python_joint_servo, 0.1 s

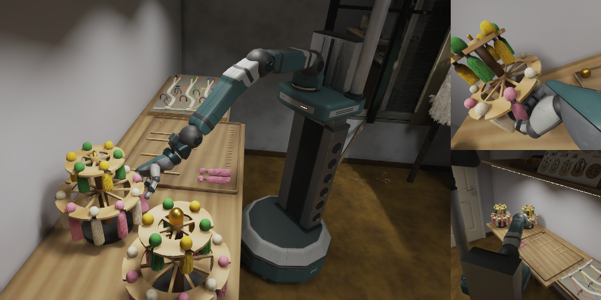R joints -12 76 53 -8 87, 878 215 87, 53 73 -43, 69 -66 -28, 10, tips 15 29 124, 15 63 125, 7 45 62. Torso joints 708. Base. Camera 1049 901 658, -47 -72 -51, -85 52 6
arm.servo_j([-0.217, 1.320, 0.926, -0.136, 1.526])
arm.gripper.move(0.010)
arm.move_thumb(0.015, 0.029, 0.124)
arm.move_index(0.015, 0.063, 0.125)
arm.move_middle(0.007, 0.045, 0.062)
torso.move(0.708)
base.move(0.000, 0.000, 0.000)

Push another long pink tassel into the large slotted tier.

arm.servo_j([-0.215, 1.323, 0.890, -0.052, 1.517])
arm.gripper.move(0.000)
arm.move_thumb(0.015, 0.038, 0.122)
arm.move_index(0.016, 0.054, 0.122)
arm.move_middle(0.007, 0.045, 0.063)
